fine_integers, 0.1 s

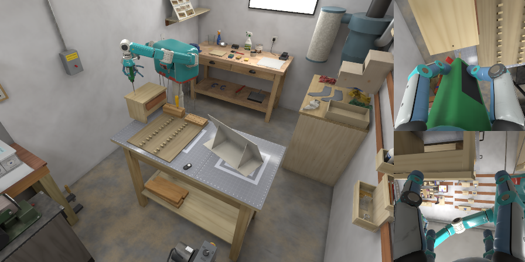R 331 -153 1227, -1 96 -29, -72 20 67, 126, tips 0 -73 123, 73 0 123, 0 73 124, -73 0 123. L 562 164 1395, 0 -1 -100, -73 69 0, 35, tips 0 24 121, 25 0 122, 0 -24 121, -23 0 121. Base. Camera 1293 1612 2123, -54 -55 -63, -72 70 0
33070,-15274,122659,-8665,20339,15110,12610,0,-7302,12337,7284,0,12341,0,7269,12352,-7309,0,12347,56151,16368,139473,12393,-28795,107,3513,0,2403,12123,2509,0,12156,0,-2450,12126,-2343,0,12068,0,0,0

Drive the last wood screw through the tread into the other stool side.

33186,-15227,122621,-8666,20347,15118,12610,0,-7292,12342,7275,0,12347,0,7260,12359,-7227,0,12371,56279,16426,139511,12394,-28793,121,2016,0,-645,10206,-1545,0,9009,200,1620,9045,1512,0,9031,-328,171,-359
